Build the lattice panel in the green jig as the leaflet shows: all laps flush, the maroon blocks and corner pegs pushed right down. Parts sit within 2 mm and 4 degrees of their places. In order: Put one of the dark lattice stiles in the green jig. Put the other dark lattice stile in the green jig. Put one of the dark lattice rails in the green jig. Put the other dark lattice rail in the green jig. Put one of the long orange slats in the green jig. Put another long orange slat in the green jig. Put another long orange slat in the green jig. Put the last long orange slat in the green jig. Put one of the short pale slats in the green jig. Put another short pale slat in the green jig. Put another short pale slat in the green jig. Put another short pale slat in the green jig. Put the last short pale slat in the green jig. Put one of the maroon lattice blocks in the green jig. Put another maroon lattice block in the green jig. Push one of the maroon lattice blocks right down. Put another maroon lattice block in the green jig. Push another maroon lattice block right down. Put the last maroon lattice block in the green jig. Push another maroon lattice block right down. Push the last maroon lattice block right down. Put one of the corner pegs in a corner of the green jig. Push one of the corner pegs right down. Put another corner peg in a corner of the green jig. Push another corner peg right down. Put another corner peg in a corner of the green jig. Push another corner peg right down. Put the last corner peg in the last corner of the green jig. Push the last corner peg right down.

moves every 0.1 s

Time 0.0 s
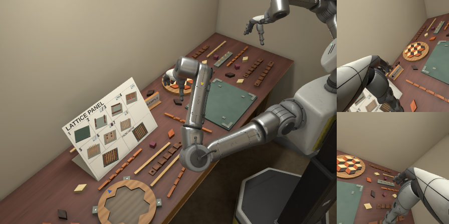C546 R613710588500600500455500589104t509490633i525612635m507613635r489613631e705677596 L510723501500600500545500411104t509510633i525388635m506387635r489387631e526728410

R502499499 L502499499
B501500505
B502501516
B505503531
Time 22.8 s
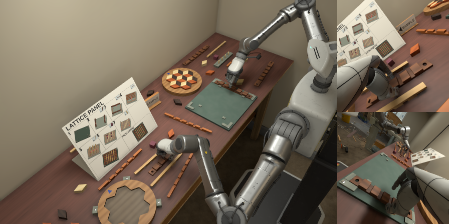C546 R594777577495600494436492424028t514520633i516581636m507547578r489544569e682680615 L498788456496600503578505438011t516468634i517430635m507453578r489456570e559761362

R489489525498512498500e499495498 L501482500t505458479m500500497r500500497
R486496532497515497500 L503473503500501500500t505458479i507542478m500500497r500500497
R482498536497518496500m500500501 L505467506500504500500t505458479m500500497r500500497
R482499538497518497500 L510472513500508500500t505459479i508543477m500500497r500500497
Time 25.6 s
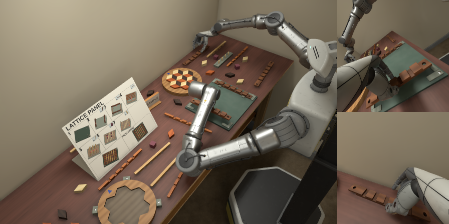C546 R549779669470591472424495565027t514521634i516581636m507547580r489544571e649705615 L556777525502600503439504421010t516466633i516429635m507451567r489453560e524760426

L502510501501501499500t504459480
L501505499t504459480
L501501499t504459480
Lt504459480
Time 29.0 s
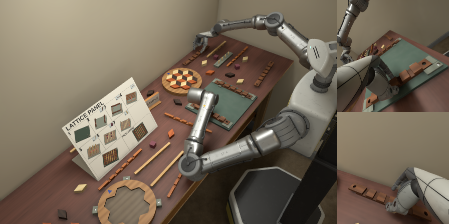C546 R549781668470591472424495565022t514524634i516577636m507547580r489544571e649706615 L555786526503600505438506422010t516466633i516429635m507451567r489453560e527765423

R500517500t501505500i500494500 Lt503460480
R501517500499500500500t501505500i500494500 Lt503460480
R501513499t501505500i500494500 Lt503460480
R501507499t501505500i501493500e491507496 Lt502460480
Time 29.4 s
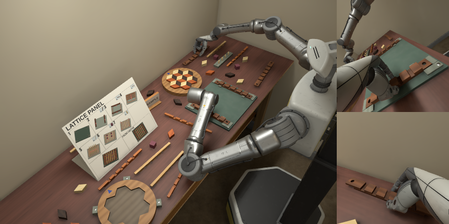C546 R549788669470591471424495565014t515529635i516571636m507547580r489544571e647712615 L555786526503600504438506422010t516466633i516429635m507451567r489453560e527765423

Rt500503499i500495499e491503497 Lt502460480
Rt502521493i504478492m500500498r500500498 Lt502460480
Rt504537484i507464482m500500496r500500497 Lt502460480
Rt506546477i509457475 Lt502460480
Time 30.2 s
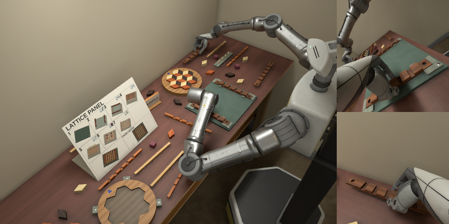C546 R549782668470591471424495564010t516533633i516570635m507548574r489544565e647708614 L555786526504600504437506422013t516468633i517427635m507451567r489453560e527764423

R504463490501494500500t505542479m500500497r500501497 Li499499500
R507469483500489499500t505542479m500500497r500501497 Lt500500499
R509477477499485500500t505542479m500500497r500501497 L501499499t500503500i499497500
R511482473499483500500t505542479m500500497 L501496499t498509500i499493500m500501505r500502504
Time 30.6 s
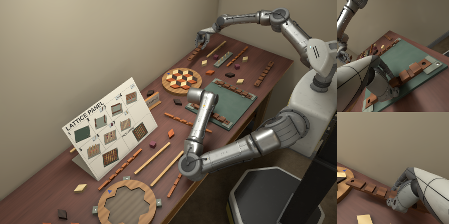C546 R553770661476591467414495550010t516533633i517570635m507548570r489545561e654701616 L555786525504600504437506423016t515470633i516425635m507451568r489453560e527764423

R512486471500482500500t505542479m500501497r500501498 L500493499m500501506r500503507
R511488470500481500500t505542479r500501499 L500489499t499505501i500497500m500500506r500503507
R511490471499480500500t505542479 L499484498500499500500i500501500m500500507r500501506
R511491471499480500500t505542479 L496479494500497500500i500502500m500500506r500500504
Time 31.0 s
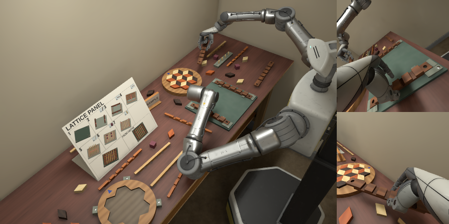C546 R558766649486592462403495524010t516533633i517570635m507549568r489546560e661700618 L555780525504600504438506422024t514477634i516421635m507452576r489456569e525762424

R511492470499481500500t505542479 L490478488500494500500i500502500m500501505r500500503
R511493470499481500500t505542479 L480483478500490500500m500500502
R511493470499481500500t505542479 L472490469500486500500m500500501
R510494470499481500500t505542479 L467495464500483500500m500500501r500500501e508493455
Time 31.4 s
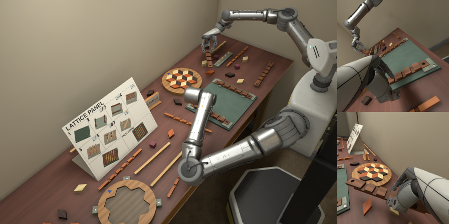C546 R563763636497592460400495496010t516533633i517570635m507549568r489546560e665701619 L545774515502600505453506412023t514477634i516422635m507453580r489456571e525756412

R510495469499480499500t505542479 L465498462500482500500
R510497470499481499500t505542479 L464499462500482500500
R510498471499481500500t505542479 L463498462499482500500
R510498471499481500500t505542479 L464498462499482500500
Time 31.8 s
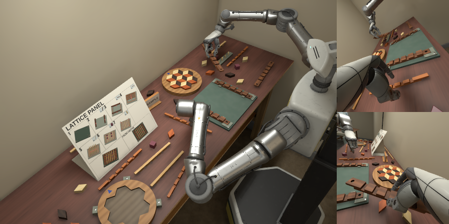C546 R567762624509592461405495468010t516533633i517570635m507549568r489546560e664703619 L529773498501600506478506403023t514477634i516422635m507453580r489456572e531751391

R510499470499480500500t505542479e489503498 L464498461500482501500
R510500470499480500500t505542479 L464498461499481501500
R509500471499481499500t505542479 L465498462499482501500e517489471
R509501471499481499500t505541479 L465499463500482500500
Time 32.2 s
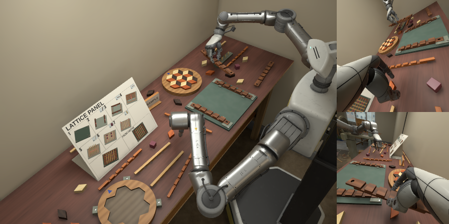C546 R572762611520591465418496443010t516533633i517570635m507549568r489546560e662703618 L513773481499600506506506400023t514477634i516422635m507453580r489456572e539745374

R509501470499481500500t505541479 L464499462500481500500
R510501470500481500500t505541479 L464498462499481501500
R510502471500481500500t505541479i509454474e485501497 L465498462499482501500
R509503471499481500500t504541480 L465498462499482500500
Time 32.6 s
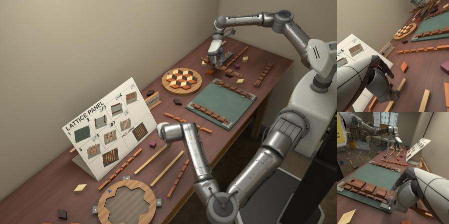C546 R576763599529592472438495422010t516533633i517570635m507549568r489546560e659704618 L496772464498600506534506406023t514477634i516422635m507453580r489456572e547740364

R509503470499481499500t504541480 L464498462499481500500
R509504471499481499500t504541480 L464498463499481501500e508502493
R509503471500481500500t504541480 L465498463499482501500e507502494
R509503471500482500500t504541480 L465498463499482501500
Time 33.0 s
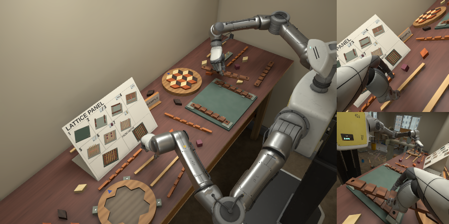C546 R580765586536591481463496407010t516533633i517570635m507549568r489546560e653705616 L480771448497600505558505419023t514477634i516422635m507453580r489456572e552739359

R509503471499482500500t504541480 L466497463499482501500
R510504472499481500500t504541480e482504494 L468498466499483500500
R510505471500481500500t504541480e481502493 L473499471500485500500
R509505471500482499500t504541480e481502492 L481498480500489501500
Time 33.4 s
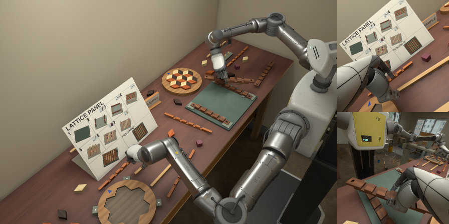C546 R583768574540591492490496401010t516533633i517570635m507549568r489546560e647706614 L467771434497600504576505435023t514477634i516422635m507453580r489456572e553738358

R509504471500482499500t504541480e479502491 L490499488499494501500
R509504471499482500500t504541480 L497499496
R509504471499482500500t504541480
R509504471500481500500t504541480
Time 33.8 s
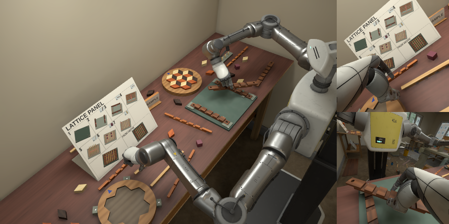C546 R587770561541591503518495402010t516533633i517570635m507549568r489546560e639707611 L465771432496600503578505437023t514477634i516422635m507453580r489456572e553738358

R508503471500482500500t504541480 L501499500
R508503471500482500500t504541480e476503486
R508504471500482500500t504541480e477501485
R509504471500481500500t504541480e477502484
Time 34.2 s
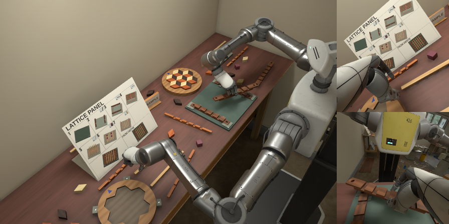C546 R590772549538591515545496411010t516533633i517570635m507549568r489546560e630708605 L464771432496600503578505437023t514477634i516422635m507453580r489456572e553738358

R509503472500482500500t504541480e476504483
R508502471499482500500t504541480e475498480
R508503472499482500500t504541480e473496477
R508504473500483500500t504541480
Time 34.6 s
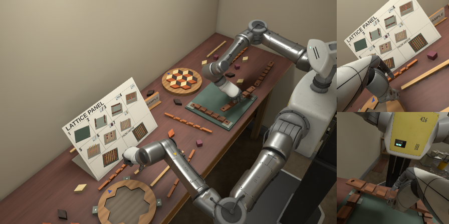C546 R593773537533591525568495427010t516533633i517570635m507549568r489546560e619707597 L464771432496600503578505437023t514477634i516422635m507453580r489456572e553738358

R506503478500487500500t504541480
R504502489499493500500t504541480
Rt504541480
Rt504541480
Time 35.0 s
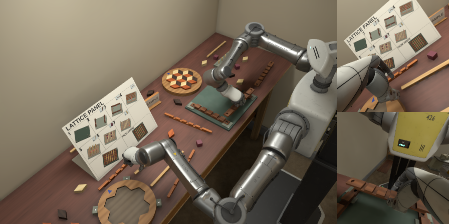C546 R594774533530591527575495434010t516533633i517570635m507549568r489546560e615708592 L464771432496600503578505437023t514477634i516422635m507453580r489456572e553738358

Rt504541480
Rt504541480
Rt504541480 L501499499500499500500
Rt504541480
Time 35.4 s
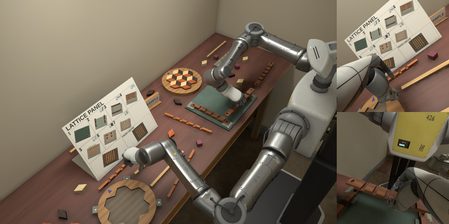C546 R594774533530591527574495433010t516533633i517570635m507549568r489546560e615708593 L464771432496600503578505438023t514477634i516422635m507453580r489456572e553738358

R502500501t504541480 L502498500
Rt504541480
R501499501501500500500t504541480
R501499500t504541480
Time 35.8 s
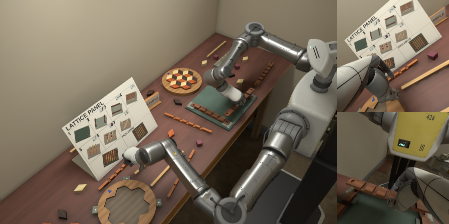C546 R594775533531591528574495433010t516533633i517570635m507549568r489546560e615708593 L464771432496600503578505438023t514477634i516422635m507453580r489456572e553738358

Rt504541480
R502504498500498500500t504541480
R503510495500496500500t504541480
R502512495t504541480
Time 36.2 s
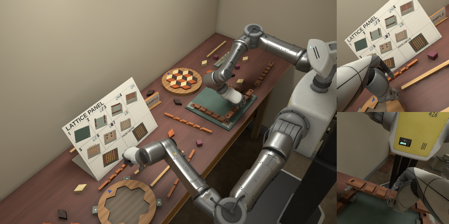C546 R594778532530591529577495436010t516533633i517570635m507549568r489546560e614710591 L464771432496600503578505438023t514477634i516422635m507453580r489456572e553738358

R502509497t504541480
R502505499500499501500t504541480
Rt504541480
Rt504541480
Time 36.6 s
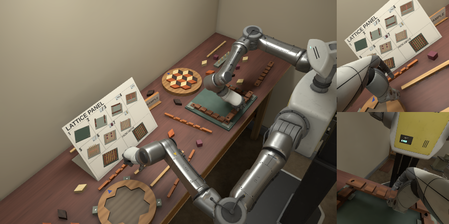C546 R594780531529591529577496437010t516533633i517570635m507549568r489546560e613712591 L464771432496600503578505438023t514477634i516422635m507453580r489456572e553738358

Rt504541480
Rt504541480
R500500501500501499500t504541480
R499501502501501498500t504541480
R499503502501500498500t504541480
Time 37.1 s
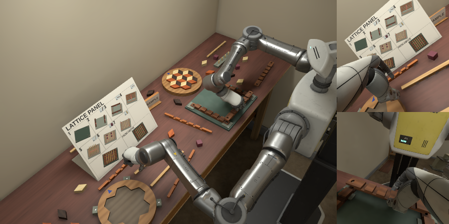C546 R594780532531590529577495436010t516533633i517570635m507549568r489546560e613712590 L464771432496600503578505438023t514477634i516422635m507453580r489456572e553738358

R500504501t504541480
R501504500t504541480
R502504500t503541480
R502505500t503541480
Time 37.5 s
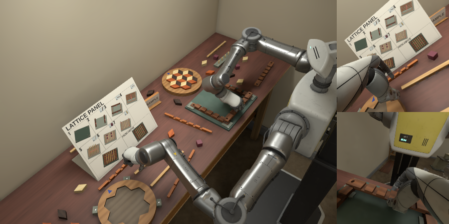C546 R593782532532590530577494436010t516533633i517570635m507549568r489546560e612714590 L464771432496600503578505438023t514477634i516422635m507453580r489456572e553738358

R501505500t503541480e497502497
R501504500t503541480e497500497
R501504500t503540480i509453473
R501504500t503540481
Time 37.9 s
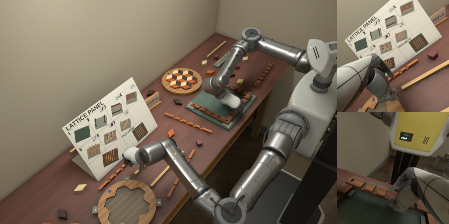C546 R593785532532590530577494436010t516534633i517571635m507549568r489546560e612715590 L464771432496600503578505438023t514477634i516422635m507453580r489456572e553738358

R501503500t503540481
Rt503540481
Rt503540481
Rt503540481
Rt503540481
R501500500t503536484i508457477
Rt501517495i503479493
R501499500t500499500i500500501
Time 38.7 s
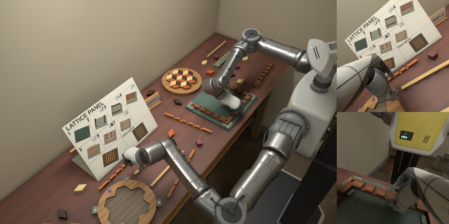C546 R594785532531590530577494436011t516532634i517571635m507549568r489546560e612715589 L465771432496600503578505438023t514477634i516422635m507453580r489456572e553738358

R501499501i500501500
R501500501i500501500
Rt500500499i500500499
Rt500498500i501501500
R502497500t499494500i500504499m500499502r500499502
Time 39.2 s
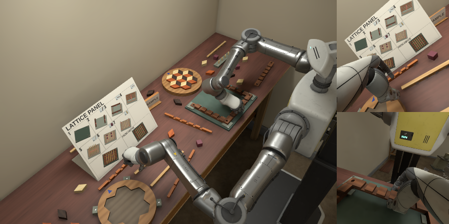C546 R594785532531590530577494436014t515531633i517574636m507549568r489546560e612715590 L464771432496600503578505438023t514477634i516422635m507453580r489456572e553738358

R501495500t498488501i500509500m500499506r500499505
R501491500m500498508r500499506
R502487500t499494500i499504500m499499508r500499506
R505482502t500499500i500499500m499500506r500499505
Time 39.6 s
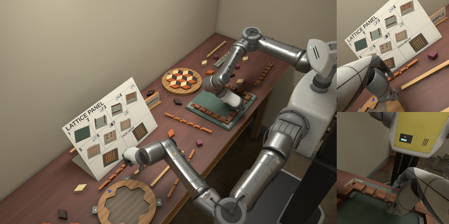C546 R594781532531590530577495436028t514520634i516582635m507546577r489545567e612713590 L464771432496600503578505438023t514477634i516422635m507453580r489456572e553738358

R510477504r500499505
R519478509i500499500m500501502e513484512
R529484514e520486518
R535489517m500500501e525488521
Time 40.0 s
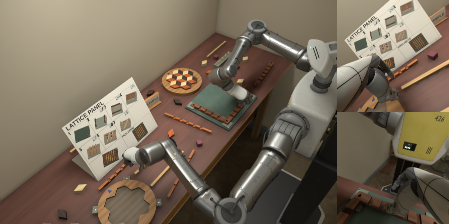C546 R603773536531590530577495436027t514521634i516581635m507547579r489544571e618706596 L464771432496600503578505438023t514477634i516422635m507453580r489456572e553738358

R536492518
R529495514
R519497509
R510498504
